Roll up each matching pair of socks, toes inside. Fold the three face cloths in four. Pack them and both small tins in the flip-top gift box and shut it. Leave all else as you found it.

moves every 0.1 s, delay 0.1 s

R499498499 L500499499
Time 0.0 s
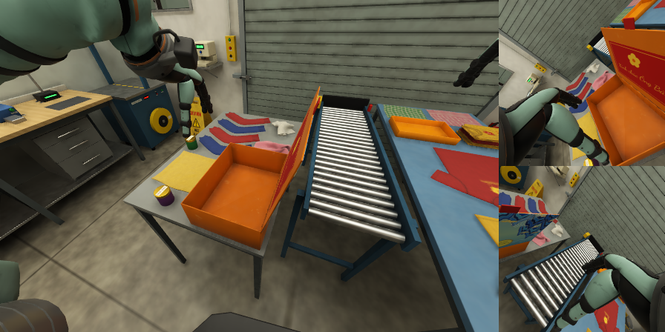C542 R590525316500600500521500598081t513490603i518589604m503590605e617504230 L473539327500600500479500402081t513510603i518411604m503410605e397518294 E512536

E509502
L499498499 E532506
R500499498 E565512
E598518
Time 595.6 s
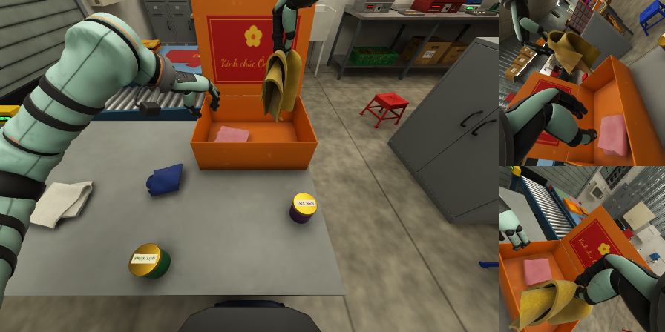C550 R516531352498600501463498593000t508533604i518543606m504548607e581506284 L472559344503595531416519450029t512482604i517440605m504440605e398558285 E500536

R496498502 L505499490513508510500
R496498502500499500500 L504499490513508510500
R497498503 L504498490513508509500
R497498502500499499500 L504498491513508509500
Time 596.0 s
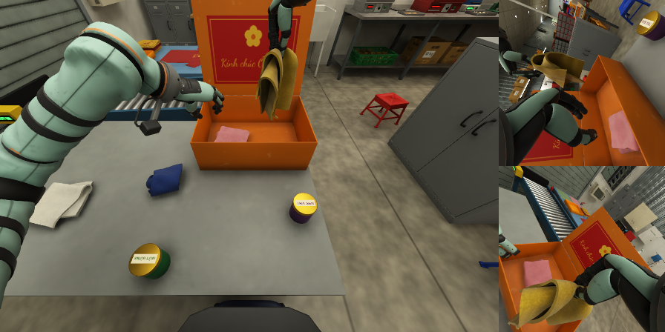C550 R514531354498600501461499592000t508533604i518543606m504548607e579507285 L474559340495586550408515464029t512482604i517440605m504440605e397559285 E500536

R497498502 L504499491513508509500
R497498502 L504499491512507509500
R497498502500499500500 L504499491512506509500
R497498502 L504499491512506508500
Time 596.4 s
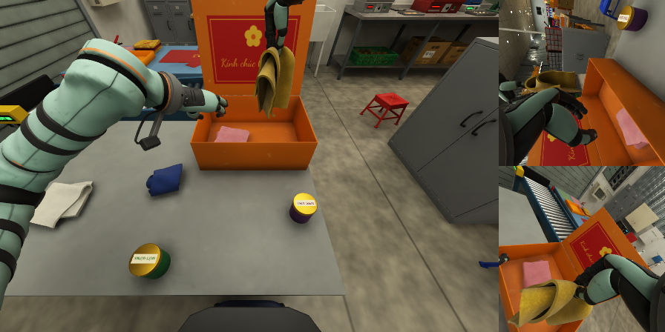C550 R513531355499600500460499592000t508533604i518543606m504548607e576507286 L476558338490574567403508477029t512482604i517440605m504440605e397560284 E500536

R497498502 L504499492511506508500
R498498501501499500500 L504499493510506508500
R498498501 L504500493510506507500
R498499501 L503500493510505506500
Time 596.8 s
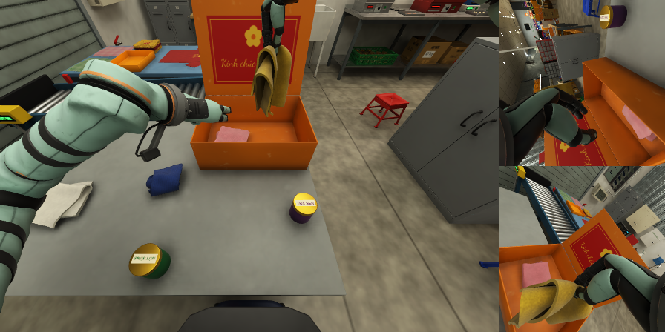C550 R511530357499600501459499591000t508533604i518543606m504548607e574507287 L477558335489560579401499487029t512482604i517440605m504440605e396562283 E500536

R498499501 L503499493509505506500
R498498501500499500500 L503499494508504506500
R498498501 L502499494507504505500
R499498500 L502499494507504504500
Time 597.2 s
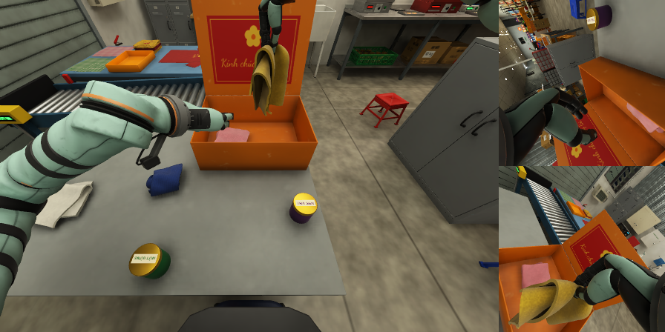C550 R510530358499600500458499591000t508533604i518543606m504548607e572508287 L478558333490548587401491493029t512482604i517440605m504440605e396564282 E500536

R499498500 L502499495506503504500
R499498500500499499500 L502499496505502504500
R499498500 L502498496504502503500
L502498496503502502500
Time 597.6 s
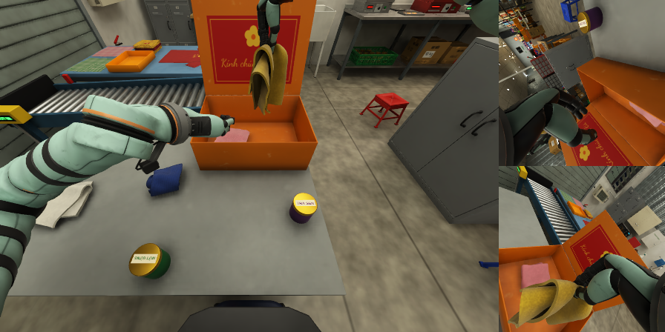C550 R509530359500600500458500591000t508533604i518543606m504548607e571508288 L479558332491540591401486496029t512482604i517440605m504440605e395565282 E500536

R500498499
hold
hold
hold
hold
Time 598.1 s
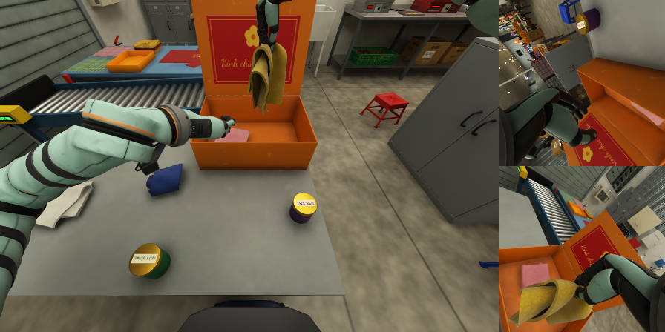C550 R509530359500600500458500591000t508533604i518543606m504548607e570508288 L479558331492538592401484498029t512482604i517440605m504440605e395565281 E500536

hold
L501498499
R501499498
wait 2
R501498499
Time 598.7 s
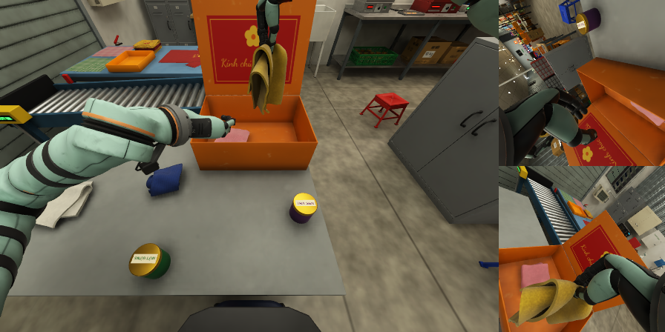C550 R509530359500600500458500591000t508533604i518543606m504548607e570508288 L479558331492538592401484498029t512482604i517440605m504440605e395565281 E500536

hold
B500502500
B500508500
B500516500
L497499499 B499525499
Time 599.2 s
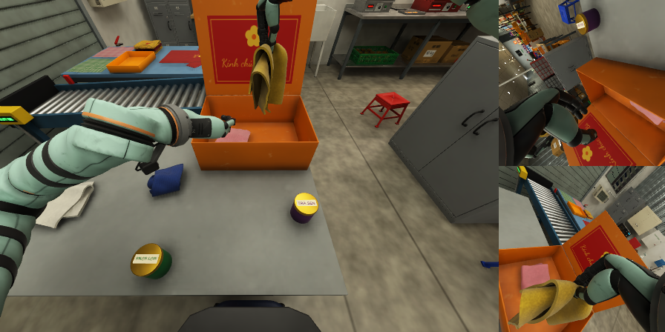C550 R509530359500600500458500591000t508533604i518543606m504548607e569508288 L479558331492538592401484498029t512482604i517440605m504440605e395565281 E500536

B499534499
B499541499
B499548499
B499554499
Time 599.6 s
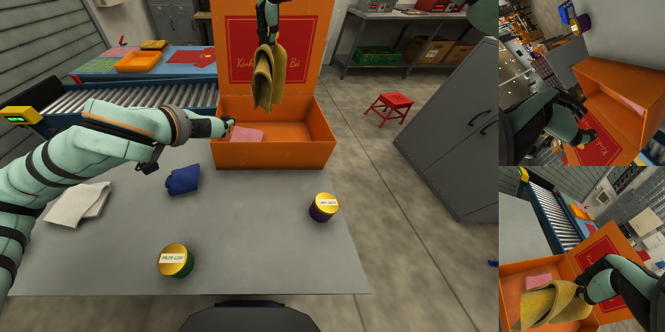C550 R509530359500600500458500591000t508533604i518543606m504548607e572508288 L479558331492538592401484498029t512482604i517440605m504440605e397565281 E500536

B499559499
B498563499
B498567499
B499569499
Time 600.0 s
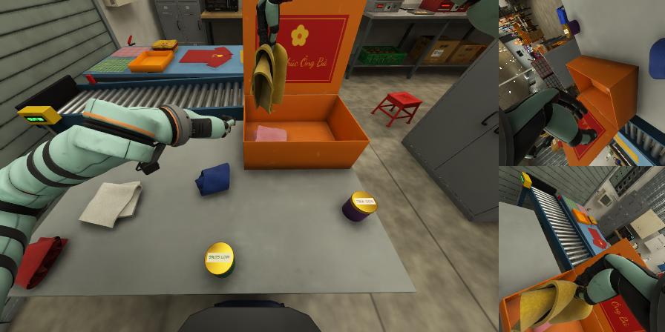C550 R509530359500600500458500591000t508533604i518543606m504548607e573508288 L479558331492538592401484498029t512482604i517440605m504440605e398565281 E500536

B499570498
B498569498
B498567499
B498564499
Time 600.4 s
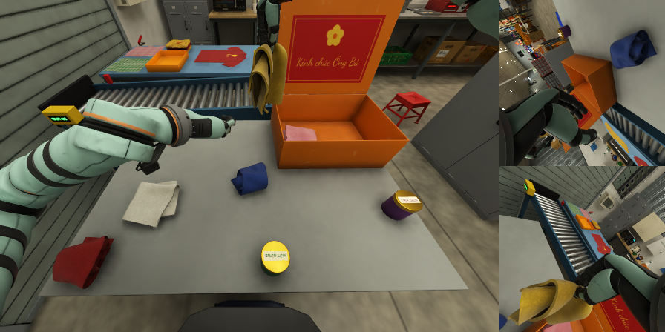C550 R509530359500600500458500591000t508533604i518543606m504548607e574508288 L479558331492538592401485498029t512482604i517440605m504440605e399565281 E500536

B499561499
B499556499
B499551499
B499544499
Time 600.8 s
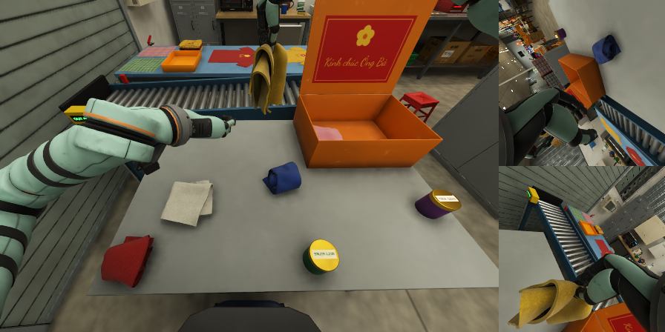C550 R509530359500600500458500591000t508533604i518543606m504548607e574508288 L479558331492538592401485498029t512482604i517440605m504440605e399565282 E500536

B499536499
B499529499
B499521500
B500511500
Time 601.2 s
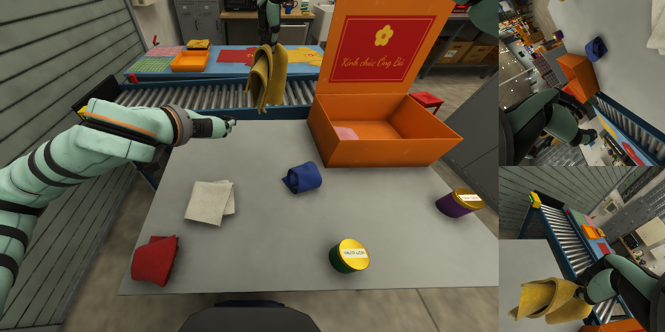C550 R510530359500600500458500591000t508533604i518543606m504548607e571508288 L480558331492538592401485498029t512482604i517440605m504440605e397565282 E500536

hold
hold
hold
hold
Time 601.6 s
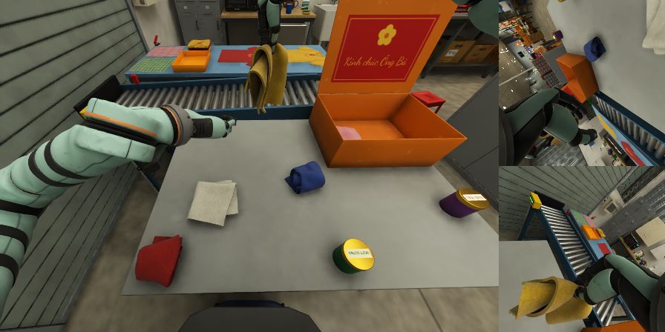C550 R510530359500600500458500591000t508533604i518543606m504548607e570508288 L479558331492538592401484498029t512482604i517440605m504440605e395565282 E500536

hold
hold
hold
hold
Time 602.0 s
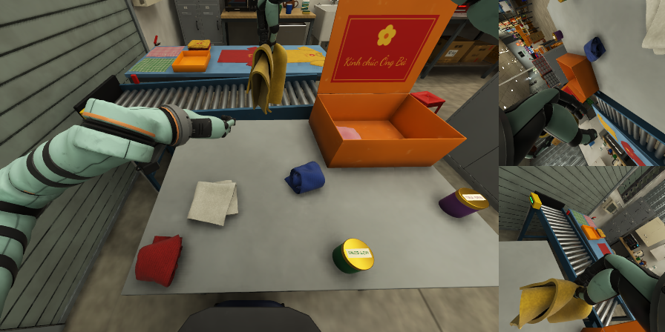C550 R509530359500600500458500591000t508533604i518543606m504548607e570508288 L479558331492538592401485498029t512482604i517440605m504440605e395565281 E500536

hold
hold
hold
hold
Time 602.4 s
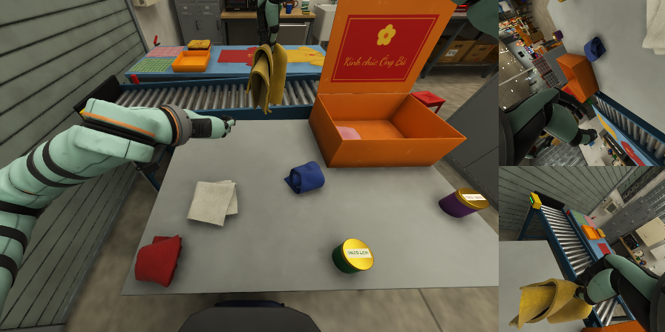C550 R509530359500600500458500591000t508533604i518543606m504548607e570508288 L479558331492538592401484498029t512482604i517440605m504440605e395565281 E500536

hold
hold
hold
hold
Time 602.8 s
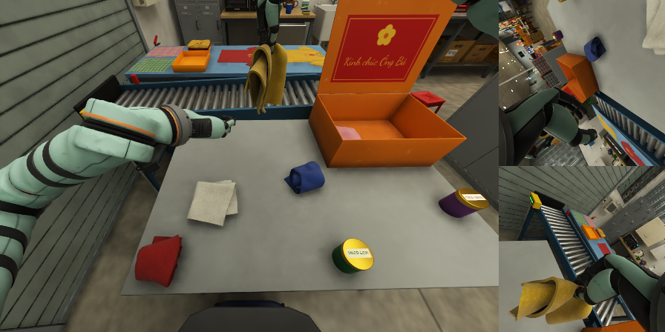C550 R509530359500600500458500591000t508533604i518543606m504548607e570508288 L479558331492538592401484498029t512482604i517440605m504440605e395565281 E500536

hold
hold
hold
hold
